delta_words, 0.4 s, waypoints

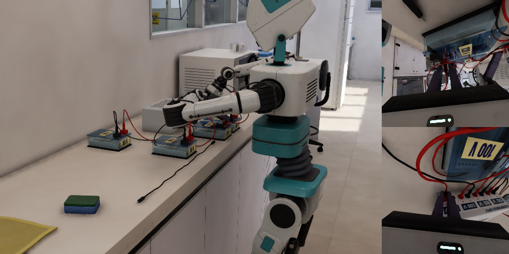R 43 572 2296, -56 83 -6, -37 -31 -88, 10. L 163 529 2065, 55 50 66, -77 -1 64, 20. Base. Camera 1538, 0 27 96, 100 -1 0

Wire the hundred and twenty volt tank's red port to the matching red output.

R left 2 away 2 tipaway 0 close 10 L left 16 up 35 near 19 B500500500
